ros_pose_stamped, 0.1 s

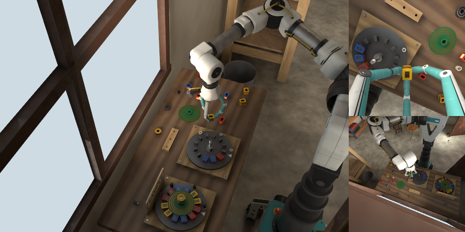R 495 -34 128, -6 -5 -100, 9 -99 4, 22, tips 0 -17 199, 15 9 199, -15 9 199. Base. Camera 147 951 1386, 30 -56 -77, -89 -46 0
pose: {position: {x: 0.4947, y: -0.0341, z: 0.1278}, orientation: {x: 0.998, y: 0.045, z: -0.031, w: 0.024}}
gripper: {position: 0.0219}
thumb: {thumb_x: 0.0000, thumb_y: -0.0168, thumb_z: 0.1988}
index: {index_x: 0.0152, index_y: 0.0093, index_z: 0.1993}
middle: {middle_x: -0.0153, middle_y: 0.0085, middle_z: 0.1989}
base: {forward: 0.0000, left: 0.0000, turn_left: 0.000}

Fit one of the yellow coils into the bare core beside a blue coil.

pose: {position: {x: 0.4843, y: 0.0554, z: 0.1257}, orientation: {x: 0.980, y: 0.196, z: -0.033, w: 0.026}}
gripper: {position: 0.0071}
thumb: {thumb_x: 0.0000, thumb_y: -0.0078, thumb_z: 0.1964}
index: {index_x: 0.0041, index_y: 0.0019, index_z: 0.1952}
middle: {middle_x: -0.0048, middle_y: 0.0025, middle_z: 0.1948}
